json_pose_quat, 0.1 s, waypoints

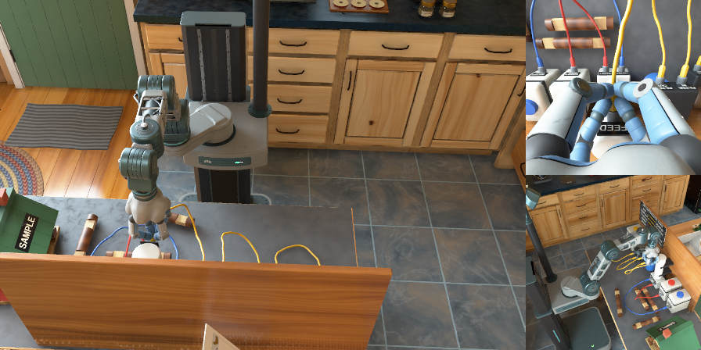R 615 -111 278, -1 -1 -100, 74 68 -1, 6, tips 0 -10 157, 12 0 159, 0 15 155, -16 0 155. Base. Camera 1458 169 1401, -68 0 -73, -1 100 1
{"arm": {"position": [0.615, -0.111, 0.278], "rotation": [0.003, -0.403, -0.915, 0.005], "gripper": 0.006, "thumb": [0.000, -0.010, 0.157], "index": [0.012, 0.000, 0.159], "middle": [0.000, 0.015, 0.155], "ring": [-0.016, 0.000, 0.155]}, "base": [0.000, 0.000, 0.000]}

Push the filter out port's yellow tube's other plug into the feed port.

{"arm": {"position": [0.615, -0.110, 0.278], "rotation": [0.003, -0.402, -0.915, 0.004], "gripper": 0.000, "thumb": [0.000, 0.021, 0.134], "index": [-0.033, 0.000, 0.119], "middle": [0.000, -0.021, 0.127], "ring": [0.021, 0.000, 0.126]}}
